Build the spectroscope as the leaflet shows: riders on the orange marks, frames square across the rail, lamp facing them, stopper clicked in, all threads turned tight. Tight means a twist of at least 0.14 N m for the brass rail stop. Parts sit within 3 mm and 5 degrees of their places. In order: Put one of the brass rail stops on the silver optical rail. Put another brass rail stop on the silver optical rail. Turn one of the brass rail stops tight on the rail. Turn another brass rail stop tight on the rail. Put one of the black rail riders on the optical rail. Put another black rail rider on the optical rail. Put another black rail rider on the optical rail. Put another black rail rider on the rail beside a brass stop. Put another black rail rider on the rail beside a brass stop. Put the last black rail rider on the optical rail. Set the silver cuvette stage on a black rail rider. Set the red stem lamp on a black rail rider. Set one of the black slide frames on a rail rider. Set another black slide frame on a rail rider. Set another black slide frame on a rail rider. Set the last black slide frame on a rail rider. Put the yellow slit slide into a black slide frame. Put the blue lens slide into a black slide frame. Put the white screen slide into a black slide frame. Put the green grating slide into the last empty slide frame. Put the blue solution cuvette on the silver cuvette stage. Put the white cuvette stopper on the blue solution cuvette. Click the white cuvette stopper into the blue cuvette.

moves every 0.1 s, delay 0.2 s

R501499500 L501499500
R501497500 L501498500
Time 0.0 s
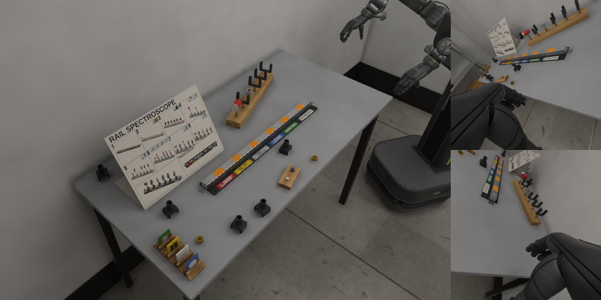C545 R658736676500600500404500473081t513490603i518589604m503590605r489590602l476588586e716696750 L686730564500600500596500527080t513510603i518411604m503410605r489410602l476412586e776670540

R501492500e499493499 L501493500e499493500
R501485500e499485499 L501485500e499486500
R501477500e499478499 L502477500e499478500
R502471500e499474499 L502470500e500474501
R502469500e499473499 L502469500e500473501
R501469500e500472499 L501469500e499473501
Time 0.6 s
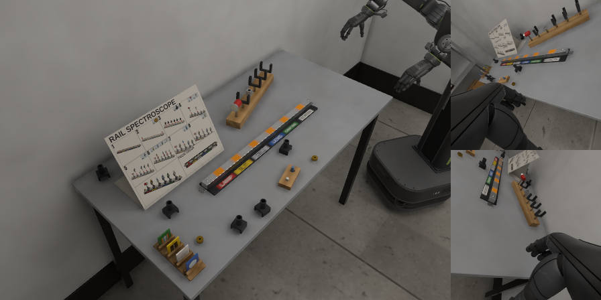C545 R658730676500600500404500473081t513490603i518589604m503590605r489590602l476588586e716689750 L686725564500600500596500527080t513510603i518411604m503410605r489410602l476412586e777664540

R501471500e499473499 L501471500e499474500
R501472500e499473499 L501472500e498474500
R501473500e499473499 L501473500e498474500
R501474500e499473499 L501474500e498474500
R501473500e499473499 L501473500e498473501
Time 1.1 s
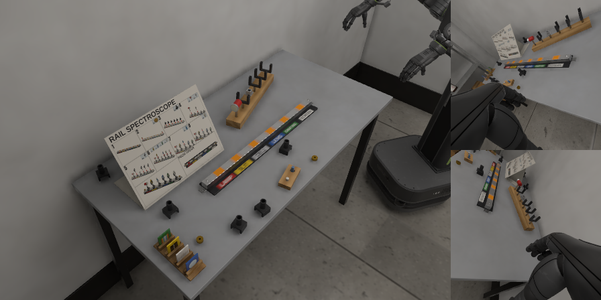C545 R658718675500600500404500473081t513490603i518589604m503590605r489590602l476588586e716678750 L686712564500600500596500527080t513510603i518411604m503410605r489410602l476412586e777652540

R501473500e499473499 L501473500e498473501
R501473500e499474499 L501473500e498473501
R501474500e499474500 L501474500e498474500
R502476500e499474500 L501476500e498474500
R502481500e499477500 L502481501e497477499
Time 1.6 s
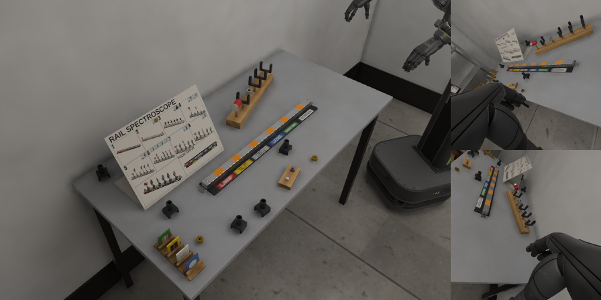C545 R658707675500600500404500473081t513490603i518589604m503590605r489590602l476588586e716666749 L686701564500600500596500527080t513510603i518411604m503410605r489410602l476412586e777641540

Re499485500 L502489501e497485500
R501495501
hold
hold
hold
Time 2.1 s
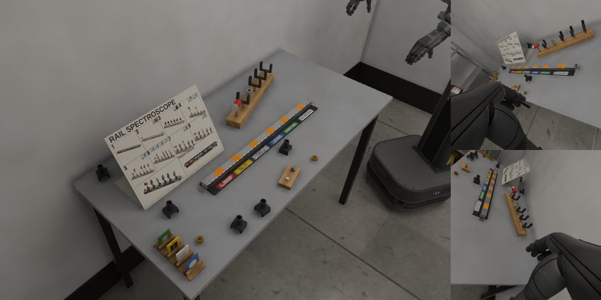C545 R658701676500600500404500473081t513490603i518589604m503590605r489590602l476588586e716661750 L686695564500600500596500527080t513510603i518411604m503410605r489410602l476412586e776635540

hold
B501502499
B502505497
R501499499 B504509495
B506513492
B508518490
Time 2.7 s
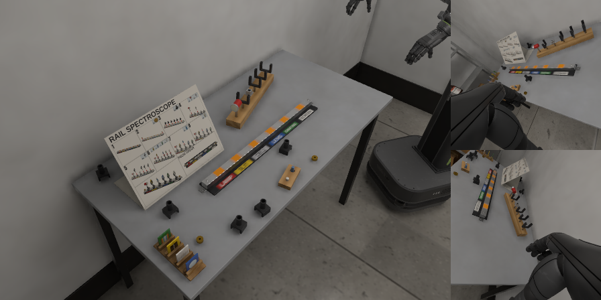C545 R658701675500600500404500474081t513490603i518589604m503590605r489590602l476588586e716661748 L685695564500600500596500527080t513510603i518411604m503410605r489410602l476412586e775635538

B509522487
B511526485
B513530482
B515535480
B516538478
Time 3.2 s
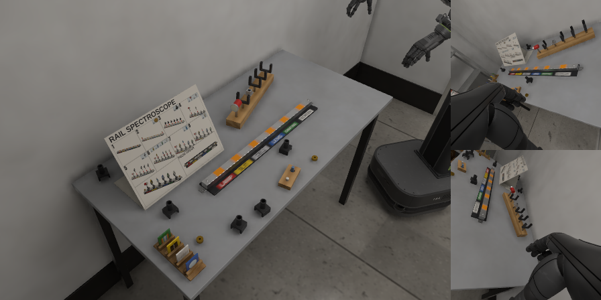C545 R658701670500600500403500478081t513490603i518589604m503590605r489590602l476588586e719661739 L680695557500600500597500522080t513510603i518411604m503410605r489410602l476412586e768635527

B518541476
B520545474
L501499499 B522548472
B523551470
B524554468
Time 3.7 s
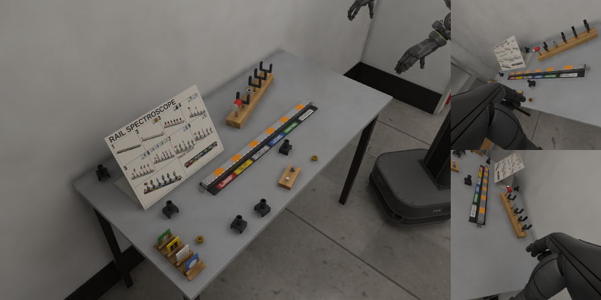C545 R656701659500600500401500486081t513490603i518589604m503590605r489590602l476588586e723661722 L668695545500600500599500514080t513510603i518411604m503410605r489410602l476412586e752635506

B525557467
B527559466
B528562464
B529564462
B529565461
